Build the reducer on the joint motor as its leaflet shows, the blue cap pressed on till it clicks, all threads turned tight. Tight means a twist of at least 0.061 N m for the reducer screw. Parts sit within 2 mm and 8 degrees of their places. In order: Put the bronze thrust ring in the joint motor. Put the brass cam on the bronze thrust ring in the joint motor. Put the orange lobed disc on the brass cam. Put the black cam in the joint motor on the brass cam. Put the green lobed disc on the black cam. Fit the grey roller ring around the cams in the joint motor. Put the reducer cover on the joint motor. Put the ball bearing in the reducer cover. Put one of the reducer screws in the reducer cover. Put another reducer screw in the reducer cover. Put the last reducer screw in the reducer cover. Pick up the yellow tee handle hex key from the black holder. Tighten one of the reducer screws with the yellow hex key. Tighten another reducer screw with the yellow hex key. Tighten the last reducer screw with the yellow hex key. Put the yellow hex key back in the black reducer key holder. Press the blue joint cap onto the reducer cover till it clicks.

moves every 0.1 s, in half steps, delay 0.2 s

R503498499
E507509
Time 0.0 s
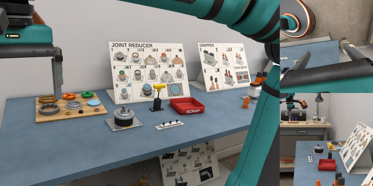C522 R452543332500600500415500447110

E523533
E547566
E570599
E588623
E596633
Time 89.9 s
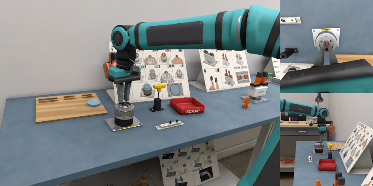C522 R493581426500600499422500437016

R612500493500464500500
R614508492500458500500
R612514493501456499500
R610516494502454499500
R610522494502456499500
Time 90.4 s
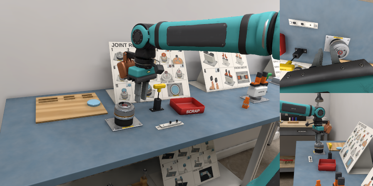C522 R512580425499600500438499421024

R609530492499458498500
R596540493499462498500
R577550495501468497500
R552550496502478499500
R529544498
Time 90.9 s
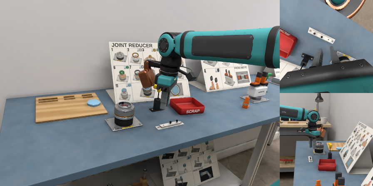C522 R536587424499600499467499406024

R514528498
R506516498
hold
hold
hold
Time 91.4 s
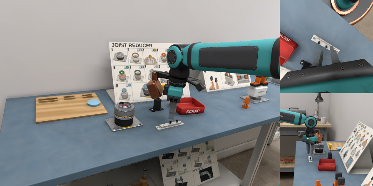C522 R540593424500600500472500404024

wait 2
R499508498
R499520498
R500524500
R502524499
R502518499
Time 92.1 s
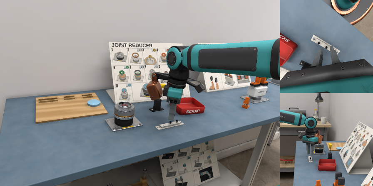C522 R539596424500600500472500404024

R501514498
hold
hold
R500500500
R500500500500500500476
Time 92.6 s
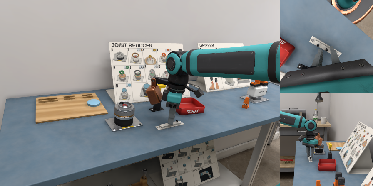C522 R540599424500600500472500404024

hold
R501498498
hold
R501490498
R500478500
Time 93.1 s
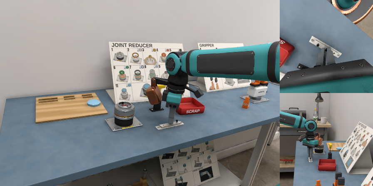C522 R539599424500600500472500404007

R498458499
R496440499
R480424497500502500500
R458412494500506500500
R431414491500508500500
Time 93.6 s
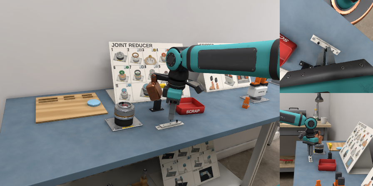C522 R538590424500600500471500404007

R404428488500510500500
R384450487498512501500
R371470487498514501500
R367482486498514501500
R370490486499514503500
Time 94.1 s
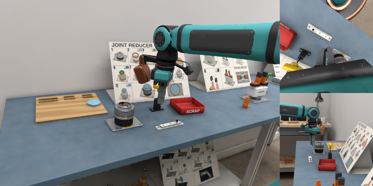C522 R522577422501600500465501406007

R382496486499512503500
R400502486501510502500
R423510489
R450516492
R471514496
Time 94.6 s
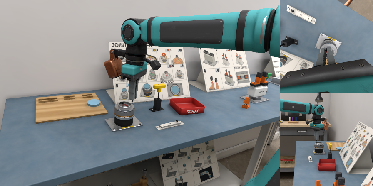C522 R495576419501600500457501410007

R488508497
hold
hold
hold
R502504499
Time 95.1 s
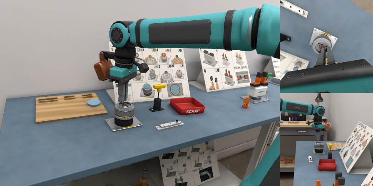C522 R491578419500600500456500410007

R502512499
R502516499
R502516499
R502512499
R502510499
R502506499
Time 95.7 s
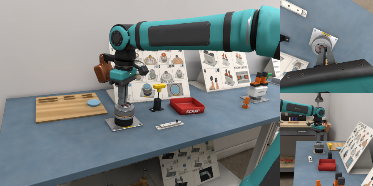C522 R491581419500600500456500410007

hold
R502500499
hold
hold
R502498499500500500510
R502498499500500500509
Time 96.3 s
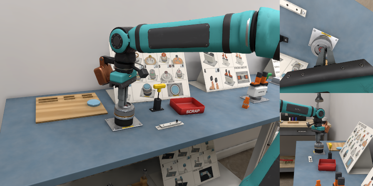C522 R491583419500600500456500410007

hold
hold
R501494497
R501486497
R515478499500498500500
R538474506500494500500
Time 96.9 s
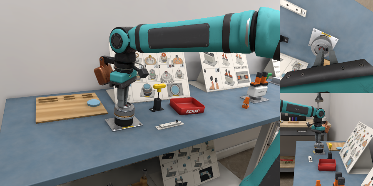C522 R491581419500600500457500410016

R571478510500486500508
R602488514500474500500
R624500517500464500500
R632508519500458500500
R633514519500456500500
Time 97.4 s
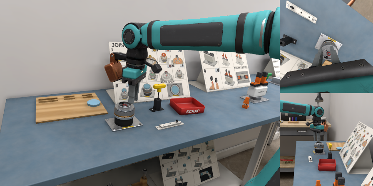C522 R506579421500600500468500405024

R633516519500454500500
R630520519502454498500
R627528518502456498500
R613540516502462498500
R590550513500470498500
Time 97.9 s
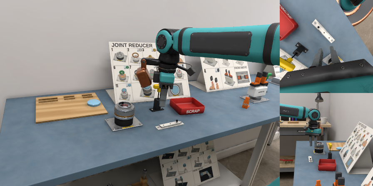C522 R534583425499600500501500400024

R562552508500480498500
R534546504
R516532502
R506518499
hold
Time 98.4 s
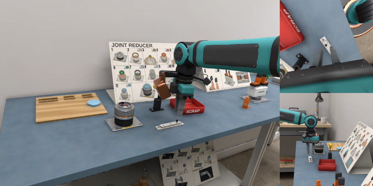C522 R546592427500600499515500401024

hold
hold
R500510500
R500520500
R502526500
R502524498
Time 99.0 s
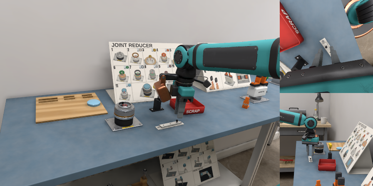C522 R547594427500600500515500401024

R502518498
R500514498
hold
hold
hold
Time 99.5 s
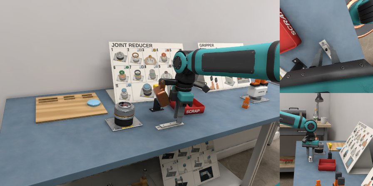C522 R547599427500600500515500401024

R500498498500498500476
hold
hold
hold
R502496500
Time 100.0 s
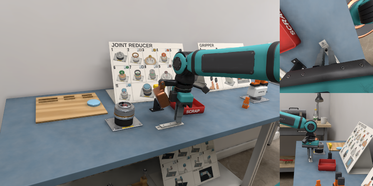C522 R547599427500600500516500401007

R502486500
R498472500
R484460497500502500500
R466452495500504500500
R438450492500508500500
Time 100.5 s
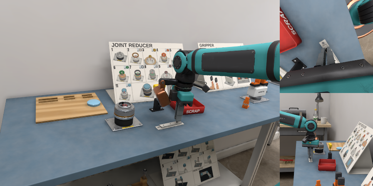C522 R546597427500600500516500401006

R417450489500510500500
R399452488500514500500
R389454486500516502500
R385456486500518502500
R383456485500518502500
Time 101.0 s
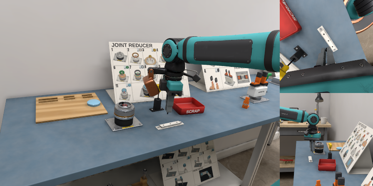C522 R531587426501600500509500400006

R389460486500518502500
R394466487500516502500
R410474488500512502500
R424484490498510502500
R446496492
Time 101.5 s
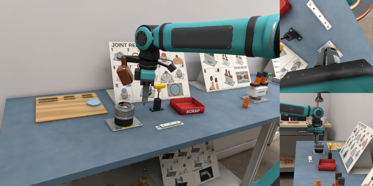C522 R508578423501600500496500400006

R466504496
R484506497
hold
hold
hold
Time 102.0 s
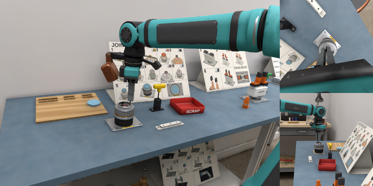C522 R498578422500600499493499400006

hold
R500504500
R502510500
R502514500
R502514500
R502512498
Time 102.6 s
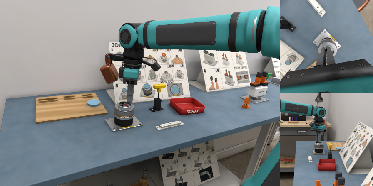C522 R498580422500600499493499400006

R500512498
hold
hold
R502500500
hold
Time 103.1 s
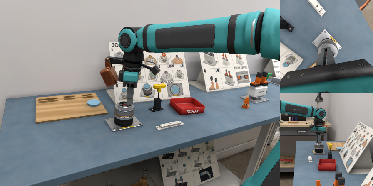C522 R498582422500600499493499400006

hold
hold
R502498498502500500510
hold
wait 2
R500494498
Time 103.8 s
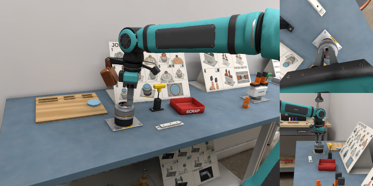C522 R498582422500600500493500400016

R502486498
R509474507500498500500
R524462522500494500500
R541454545500486500520
R562450569500474500500
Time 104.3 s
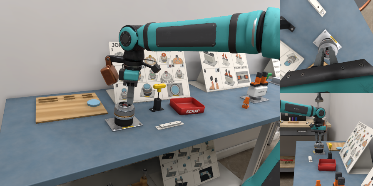C522 R499579424500600500494500400016

R577454585500464500500
R584458592500456500500
R585462593500454498500
R585464593500454498500
R581472587502460498500
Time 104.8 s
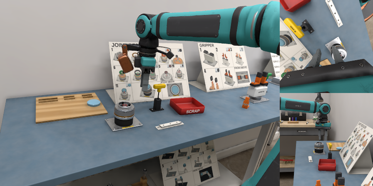C522 R514570441499600499519500402036

R572478577502466499500
R558490559503476499500
R540502541501486498500
R525508524
R513506510501498498500
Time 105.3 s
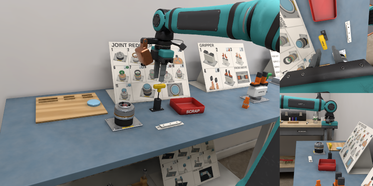C522 R528567456499600500541500409036

hold
hold
hold
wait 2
R498512499500496500500
R498526499500492500500
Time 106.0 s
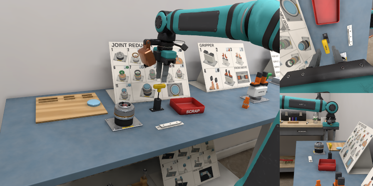C522 R529568458500600500542500409036

R498538499500492500500
R500538500500494500500
R501536498
R501530498
R501520498
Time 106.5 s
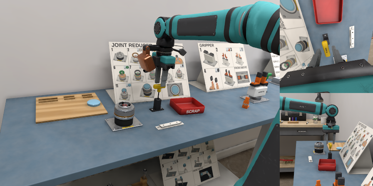C522 R529575458500600500546500411036

hold
hold
hold
R501498498500500500464
hold
hold
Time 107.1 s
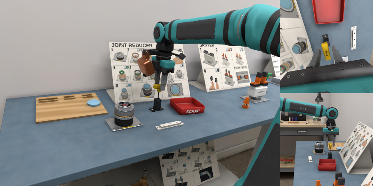C522 R529577458500600500546500411036

hold
R501492498
R501482498
R501468498
R501454498
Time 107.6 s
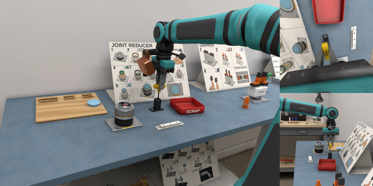C522 R529576458500600500546500411017

R501442498
R501434498
R490434488500494500500
R471438474500484500500
R455448461500472500500
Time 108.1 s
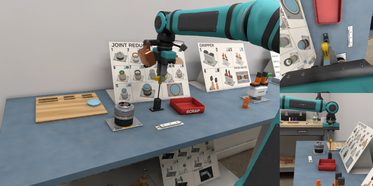C522 R528565458500600500547500412017

R447458452500462500500
R448468451500458500500
R447474453499456502500
R451480455499454502500
R453482457499454501500
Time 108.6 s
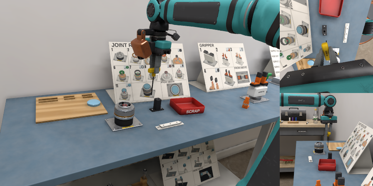C522 R518557449501600500568500426017

R454484458500454500500
R453484459500454500500
R452484458500454500500
R453484458498454501500
R453484457498454501500
